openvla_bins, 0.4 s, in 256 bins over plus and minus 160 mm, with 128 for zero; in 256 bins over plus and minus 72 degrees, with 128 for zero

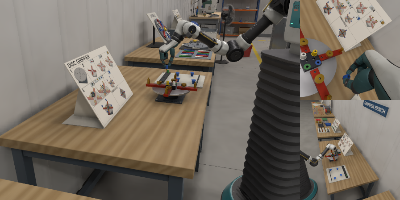R 91 -195 1466, 0 93 37, -95 11 -29, 3, tips 15 33 124, 16 57 125, 7 45 63, -10 42 56, -22 41 51. Base. Camera 1327, 1 -93 -36

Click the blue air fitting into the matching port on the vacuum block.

134 164 81 128 128 128 0 128 128 128 128 128 128 128 128 128 128 128 128 128 128 128 128 128 128
